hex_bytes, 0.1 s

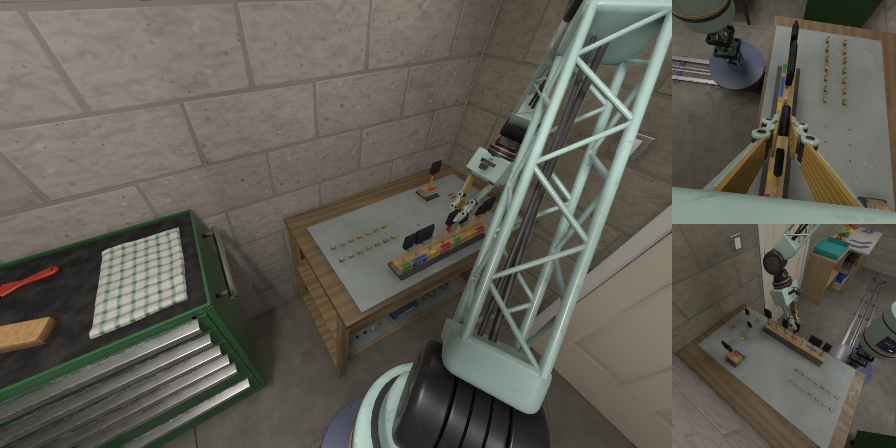R 456 644 711, -36 91 -20, -47 1 88, 16. Base. Camera 860, 0 70 72, 100 0 0

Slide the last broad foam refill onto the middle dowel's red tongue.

7D97FE85D800800800FFF800800800
